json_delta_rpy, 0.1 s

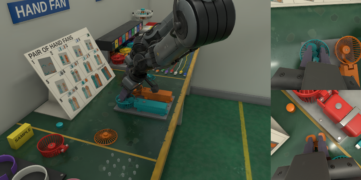R 327 -271 22, 41 -29 -87, -59 -81 0, 16. L 234 37 57, 48 -14 -87, -28 -96 -1, 23. Base. Camera -68 736 524, 29 -81 -50, -94 -33 -2

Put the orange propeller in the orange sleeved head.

{"right": {"position": {"x": -0.2, "y": 0.4, "z": 8.4}, "grip": 0.07}, "left": {"position": {"x": 0.3, "y": 0.6, "z": 6.4}}}
